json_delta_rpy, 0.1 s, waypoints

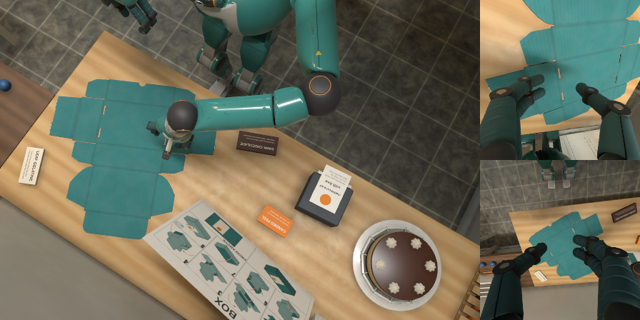R 371 -8 353, 0 0 -100, 0 100 0, 40, tips 0 -29 146, 12 28 147, -12 28 147. L 518 132 87, 13 -31 -94, 26 -91 33, 48, tips 0 34 146, 12 -32 147, -12 -31 147. Base. Camera 636 466 1105, -17 -13 -98, -57 82 -1

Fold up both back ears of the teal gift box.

{"right": {"position": {"x": -0.1, "y": 0.4, "z": -0.8}, "rotation": {"roll": -0.2, "pitch": 0.0, "yaw": 0.0}, "thumb": {"thumb_x": 0.0, "thumb_y": 0.1, "thumb_z": -0.7}, "index": {"index_x": 0.0, "index_y": 0.0, "index_z": 0.2}, "middle": {"middle_x": 0.0, "middle_y": 0.0, "middle_z": 0.2}}, "left": {"position": {"x": 10.1, "y": 17.1, "z": -1.8}, "rotation": {"roll": -1.1, "pitch": -0.2, "yaw": 1.0}, "grip": 0.16, "thumb": {"thumb_x": 0.0, "thumb_y": -20.0, "thumb_z": -6.0}, "index": {"index_x": 0.0, "index_y": 20.0, "index_z": -5.0}, "middle": {"middle_x": 0.0, "middle_y": 19.0, "middle_z": -5.0}}, "base": {"forward": 0.4, "left": -0.2, "turn_left": 0.0}}
